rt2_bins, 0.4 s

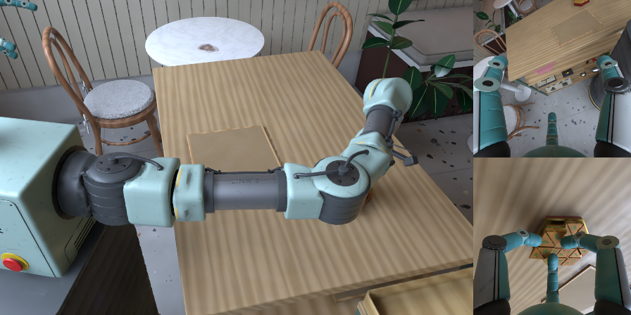R 358 -681 62, 0 1 -100, -43 90 1, 31, tips 0 -27 134, 19 12 132, -18 12 132. L 456 210 325, 24 -78 -58, -92 -38 12, 142, tips 0 82 147, 71 -41 147, -71 -41 147. Base. Camera -375 -493 738, 74 13 -66, 17 -99 0

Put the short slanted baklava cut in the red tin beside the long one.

0 128 128 122 121 122 123 226 128 128 128 128 128 128 128 128 128 128 128 128 128 128 128 0 128 128 128 128 128 128 128 128 128 128 128 128
